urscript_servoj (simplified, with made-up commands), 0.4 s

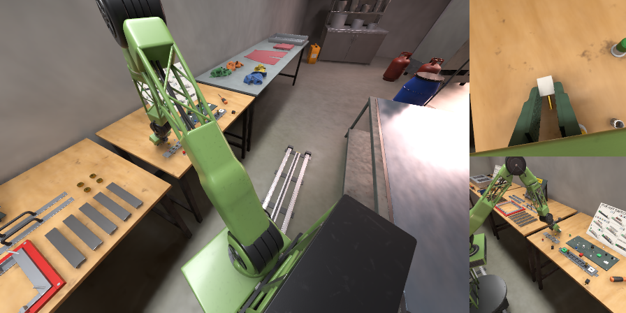R joints 3 41 122 150 19 -166, 861 1 6, 56 13 -82, 24 -97 0, 21. Torso joints 556. Base. Camera -1 141 676, 50 -46 -74, -68 -74 0
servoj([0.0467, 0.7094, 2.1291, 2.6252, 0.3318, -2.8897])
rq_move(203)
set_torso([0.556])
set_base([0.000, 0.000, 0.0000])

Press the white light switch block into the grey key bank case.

servoj([0.0522, 0.7036, 2.1356, 2.5793, 0.3535, -2.8223])
rq_move(225)
